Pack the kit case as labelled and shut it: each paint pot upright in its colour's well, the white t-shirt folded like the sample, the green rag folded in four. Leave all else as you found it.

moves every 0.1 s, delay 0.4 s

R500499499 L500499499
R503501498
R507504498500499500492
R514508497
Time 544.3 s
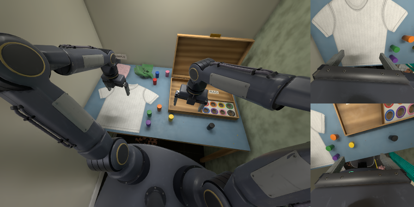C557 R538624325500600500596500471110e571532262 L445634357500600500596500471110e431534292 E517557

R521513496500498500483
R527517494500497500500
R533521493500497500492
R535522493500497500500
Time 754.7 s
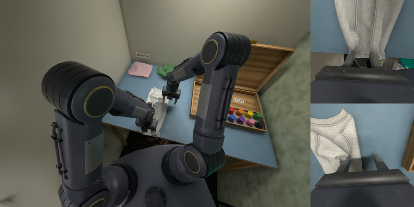C557 R524667362499600500597501474067e545545319 L488668311500600500596500473047e465541282 E485557

R501493502 L502495500
L501497500
hold
hold
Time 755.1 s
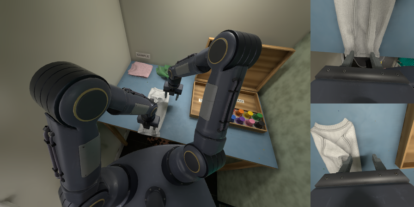C557 R526660365500600500596500474061e548543316 L490663313500600500596500473050e463539279 E485557

hold
hold
hold
L499500499
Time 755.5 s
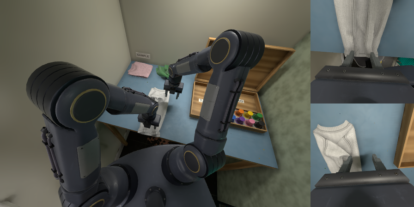C557 R526658365500600500597500474061e548543315 L491662314500600500596500473050e463538279 E485557

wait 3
R499499497500498500497 L497499500
R498499495500496500500 L493498502
R496499492500493500500 L488496504
R495498489500490500500 L483494507
R494498486500486500494 L478493509
R493498485500484500500 L476492510
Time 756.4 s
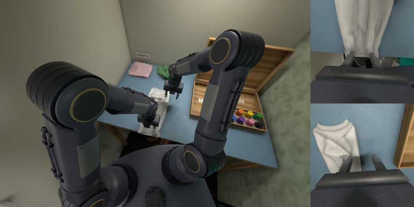C557 R526658365500600500597500476061e548543315 L490662314500600500596500473050e463539279 E485557

R492499484500484500496 L475492510
R492499484500484500493 L475492511
R493499484500483500500 L475492512
R493498484500484500496 L476492511
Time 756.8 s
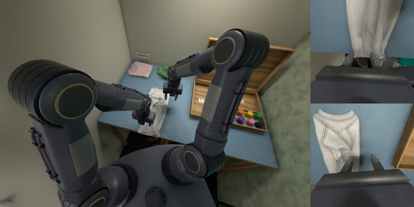C557 R524658360500600500600500493053e549542314 L482659318500600500596500473050e458537279 E485557

R493499484500484500500 L475492511
R492499484500484500497 L476492511
R491500483500484500500 L477492514
R489500482500484500500 L481493515
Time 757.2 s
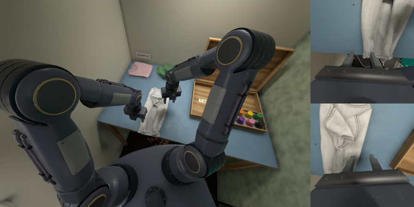C557 R520658353500600500598500520042e550540311 L471656324500600500596500473050e448536279 E485557

R486501479500484500500 L484495515
R483501476500484500497 L487495516
R482502475500484500500 L488496517
R481502476500484500500 L490496518
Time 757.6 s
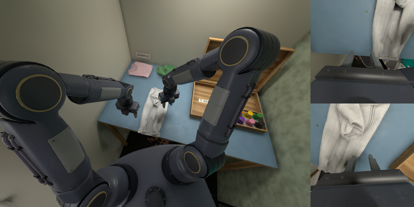C557 R517658346500600500590500543039e550539309 L461653330500600500596500473050e442536280 E485557

R480502475500484500500 L490496519
R481502475500484500497 L490497518
R480502475500483500500 L490497518
R481503476500484500500 L491496518
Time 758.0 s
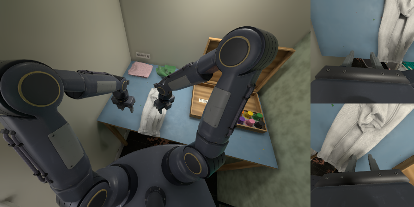C557 R509659336500600500577500564036e547538308 L456651338500600500596500473050e440538283 E485557

R481503475500484500500 L491496519
R481502476500484501496 L490496518
R481502476500483501500 L491496518
R482503476499484500500 L491497517
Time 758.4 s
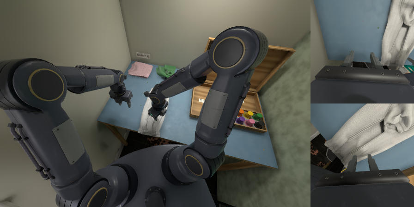C557 R501660327500600500562499579033e544537308 L452650345500600500596500473050e439540286 E485557

R483506479499485500500 L492497516
R486511482500487500500 L494497515
R491518487500492500500 L497498514
R496523493 L499498511
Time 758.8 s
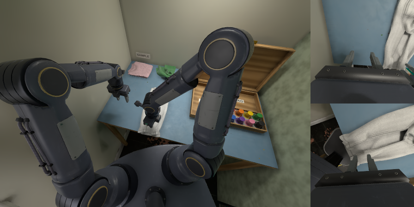C557 R492661315500600500538500592029e536538308 L448648354500600500596500473050e437544291 E485557

R499519498 L500499506
R500512499 L500499502
R500505499
R500501499 L501499500
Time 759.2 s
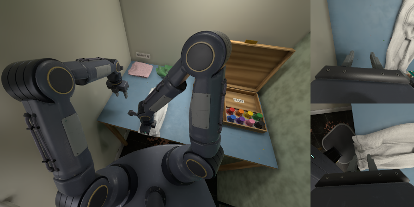C557 R488667310500600500526500596029e528540310 L446648360500600500596500473050e437546294 E485557

hold
hold
hold
hold
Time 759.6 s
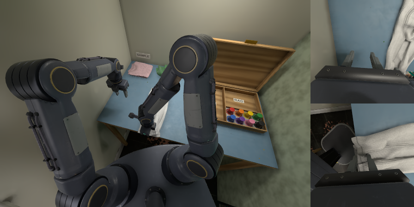C557 R488672310500600500527500596029e522543311 L446647361500600500596500473050e437547295 E485557

hold
R500500499
R500501499
R500502499
R501502499
R501502500
R501502499
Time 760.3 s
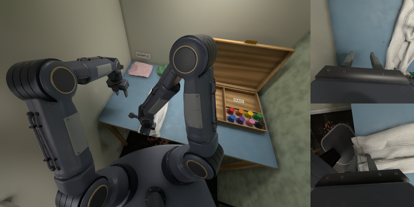C557 R488672310500600500527500596029e522543311 L446647361500600500596500473050e437547295 E485557

R500502499
R500502499
R500502499500500500497
R500502499500500500492
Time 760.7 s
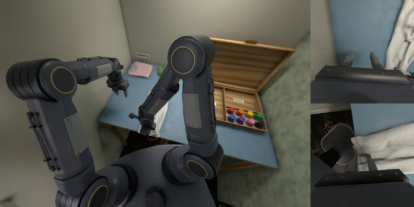C557 R488673310500600500527500596029e521543312 L446647361500600500596500473050e437547295 E485557

R500502500
R501502501
R501502502
R501502502500500500492
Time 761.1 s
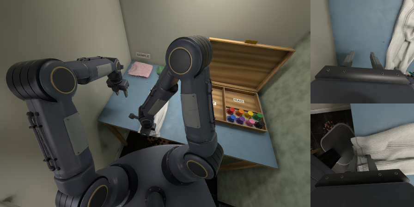C557 R488674310500600500527500596029e519544312 L446647361500600500596500473050e437547295 E485557

R501501502
R501501502500500500495
R501502503 L500499499
R501501502501500500497
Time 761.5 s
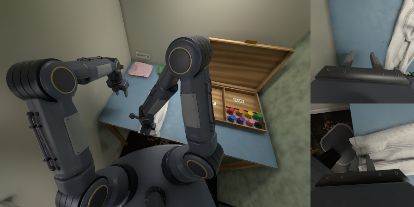C557 R488674311500600500527500596014e520544313 L446647361500600500596500473050e437547295 E485557

R501501502
R501502502500500500497
R502501503
hold
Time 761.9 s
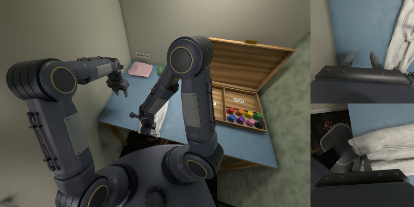C557 R488674312500600500526500596004e520544313 L446647361500600500596500473050e437547295 E485557

R501502501
hold
hold
hold
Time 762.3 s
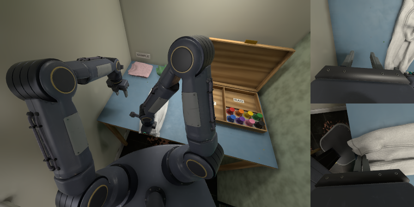C557 R489674313500600500526500596002e521544314 L446647361500600500596500473050e437547295 E485557

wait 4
R501495502
R501488503
R502483504
R502479506
R502478508
R503477509
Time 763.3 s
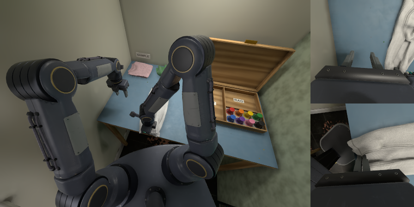C557 R489673313500600500526500596002e522544314 L446647361500600500596500473050e437547295 E485557

R504476513499500500500
R504475516497500501500
R505475518496500501500
R506476521495500501500
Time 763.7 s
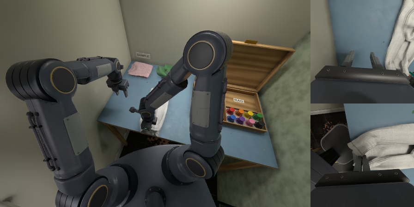C557 R490665316500600500526500596002e531540311 L446647361500600500596500473050e437547295 E485557

R506477524495500501500
R507479527495500502500
R508481529495500502500
R509484532495500501500
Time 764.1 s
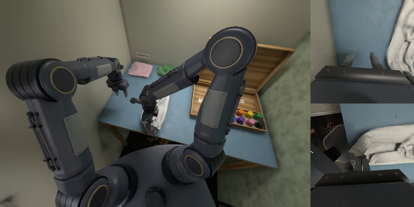C557 R491655323499600496526504596002e543538309 L446647361500600500596500473050e437547295 E485557

R509487534495500501500
R509490535495500501500
R509495534495500501500
R508498531495500501500
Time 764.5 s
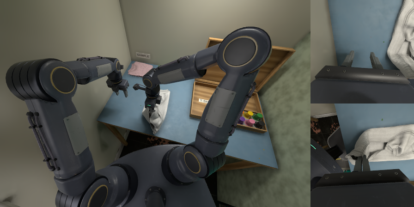C557 R495645336496599487526513596002e551540311 L446647361500600500596500473050e437547295 E485557

R505500520497500501500
R502500506
hold
hold
